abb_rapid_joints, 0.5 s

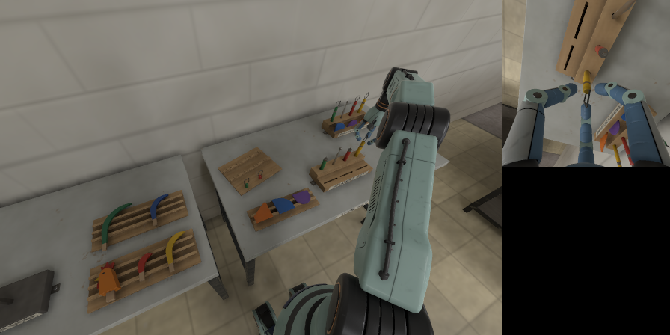R joints 50 58 41 6 76 -46, 428 -528 158, -1 -1 -100, 100 -9 0, 32, tips 0 -24 146, 21 12 146, -21 12 146. Torso joints 274. Base. Camera 43 179 720, 59 -26 -76, -40 -91 0
MoveAbsJ [50.2,57.9,40.8,5.7,76.1,-45.9], vmax, fine, tool0;
g_MoveTo 32.1;
Set_thumb [0.0,-24.2,146.1];
Set_index [20.9,12.0,146.4];
Set_middle [-20.7,11.7,145.8];
Set_torso [274.5];
Set_base [0.0,0.0,0.0];

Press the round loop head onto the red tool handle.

MoveAbsJ [43.9,43.6,61.6,5.1,69.4,-40.9], vmax, fine, tool0;
g_MoveTo 23.7;
Set_thumb [0.0,-21.7,145.5];
Set_index [16.9,10.2,145.2];
Set_middle [-18.2,10.8,145.3];
Set_base [-0.1,0.2,0.0];
